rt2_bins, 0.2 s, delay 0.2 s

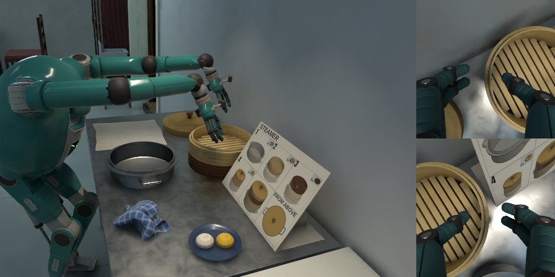R 742 -70 200, 47 -5 -88, -11 -99 0, 48, tips 0 -33 145, 12 32 147, -12 32 147. L 767 216 221, 46 -4 -88, -10 -100 -1, 49, tips 0 34 146, 12 -32 147, -12 -32 147. Base. Camera 728 -1331 764, -2 91 -42, 100 5 6

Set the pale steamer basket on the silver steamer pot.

0 127 128 115 128 128 128 156 128 128 128 128 128 128 128 128 128 128 125 106 128 128 128 156 128 128 128 128 128 128 128 128 128 128 128 128
